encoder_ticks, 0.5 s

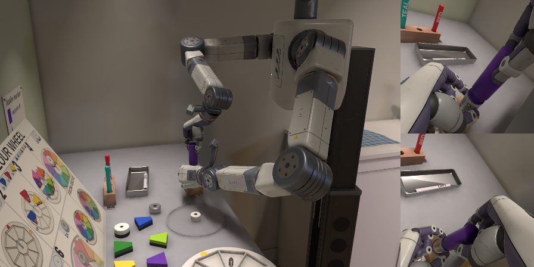R joints 88 1 -114 109 66 -102 159, 408 4 164, 0 0 -100, 68 -73 0, 13, tips 16 28 124, 15 66 125, 7 45 63, -10 43 56, -22 42 51. L joints 20 45 -69 103 41 -2 69, 408 9 76, -13 -89 -44, -99 15 0, 12, tips 16 -29 124, 15 -67 125, 7 -45 63, -11 -43 56, -22 -42 51. Torso joints 887. Camera 386 1118 568, 0 -95 -30, -100 0 0
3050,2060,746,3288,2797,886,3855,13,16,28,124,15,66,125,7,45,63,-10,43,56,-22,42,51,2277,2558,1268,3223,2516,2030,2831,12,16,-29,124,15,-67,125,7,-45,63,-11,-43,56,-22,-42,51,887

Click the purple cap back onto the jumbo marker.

3017,2053,720,3259,2763,906,3854,0,21,67,105,23,27,105,7,45,63,-10,43,56,-22,42,51,2282,2558,1263,3221,2519,2032,2833,0,20,-67,107,24,-23,101,7,-44,63,-11,-43,56,-22,-42,51,887
